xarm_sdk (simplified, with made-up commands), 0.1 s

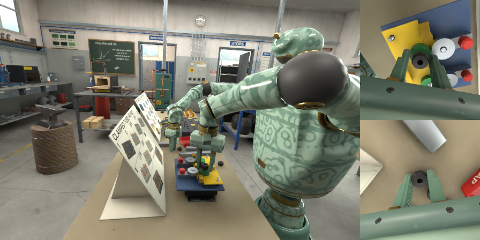R 539 -232 856, 0 0 -100, -51 -86 0, 26. L 442 108 949, 0 2 -100, 86 -51 -1, 35. Base. Camera 590 623 1264, -9 -96 -27, -100 8 5
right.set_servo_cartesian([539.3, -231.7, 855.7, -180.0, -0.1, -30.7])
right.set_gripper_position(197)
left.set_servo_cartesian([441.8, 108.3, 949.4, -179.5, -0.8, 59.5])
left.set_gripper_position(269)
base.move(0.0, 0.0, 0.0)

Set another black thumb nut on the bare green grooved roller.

right.set_servo_cartesian([539.4, -231.8, 855.9, -179.9, -0.2, -30.8])
right.set_gripper_position(0)
left.set_servo_cartesian([441.4, 108.1, 948.8, -179.3, -0.6, 40.7])
left.set_gripper_position(0)
base.move(0.0, -0.1, 0.0)
